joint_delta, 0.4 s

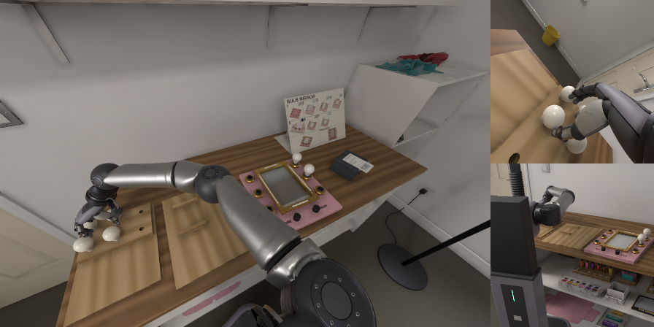R joints 93 6 82 53 -61 -54 -39, 581 132 106, 0 1 -100, 22 98 1, 57, tips 12 4 104, 20 74 105, 5 74 105, -9 34 55. Torso joints 702. Base. Head -40 43. Camera 115 -54 600, 56 -47 -68, -64 -76 0

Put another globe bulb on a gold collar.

R479496490492499514489501t500500500i501500500m500501500r500501500 B500500500
